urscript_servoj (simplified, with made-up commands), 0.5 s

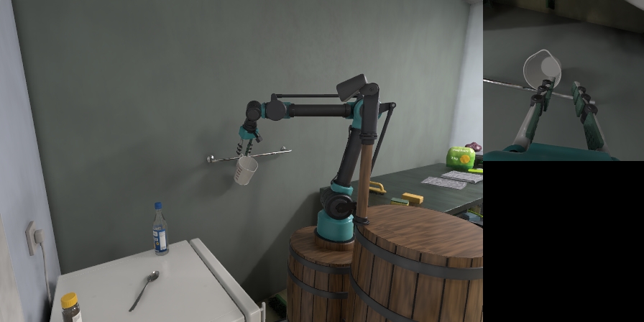R joints -63 -13 89 -27 75 59, 518 319 357, 51 2 -86, -12 99 -5, 36. Camera -711 787 590, 92 -34 -20, -35 -94 -2
servoj([-1.1027, -0.2264, 1.5530, -0.4754, 1.3173, 1.0283])
rq_move(175)

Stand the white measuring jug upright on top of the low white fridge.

servoj([-1.0547, -0.2167, 1.6824, -0.5366, 1.2510, 0.9841])
